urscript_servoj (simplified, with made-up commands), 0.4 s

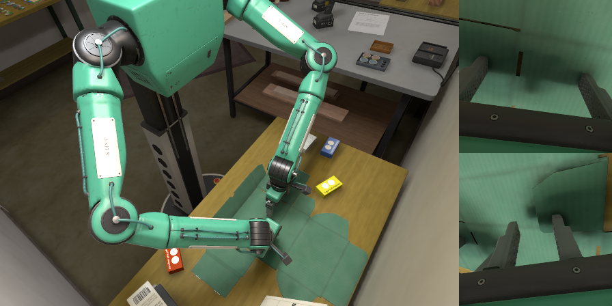R joints 52 39 -91 81 85 -46 35, 554 -172 896, 0 41 -91, 0 -91 -41, 40. L joints 65 6 -116 76 69 -58 83, 490 -28 875, 0 0 -100, 2 -100 0, 110. Torso joints 907. Base. Camera 758 -548 1843, -45 48 -76, 79 61 -8
right: servoj([0.9092, 0.6834, -1.5806, 1.4050, 1.4900, -0.7956, 0.6031])
right: rq_move(163)
left: servoj([1.1273, 0.1101, -2.0321, 1.3258, 1.2038, -1.0056, 1.4466])
left: rq_move(1)
set_torso([0.907])
set_base([0.000, 0.000, 0.0000])

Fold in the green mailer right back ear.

right: servoj([1.0443, 0.7856, -1.6515, 1.6132, 1.3448, -0.9374, 0.8302])
right: rq_move(114)
left: servoj([1.1140, 0.1092, -2.0354, 1.3078, 1.2029, -0.9882, 1.4285])
left: rq_move(0)
set_base([0.000, 0.000, -0.0001])
